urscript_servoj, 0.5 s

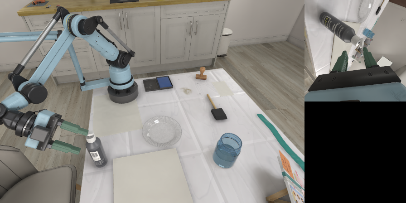R joints 49 40 119 57 113 -53, 384 -188 173, 32 80 -51, -44 60 67, 47. Camera 740 -76 590, -71 23 -67, 32 95 -3
servoj([0.8495, 0.6941, 2.0736, 0.9868, 1.9732, -0.9315])
rq_move(126)

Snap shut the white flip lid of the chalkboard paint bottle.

servoj([0.8464, 0.7504, 2.1205, 0.9868, 1.9678, -0.9314])
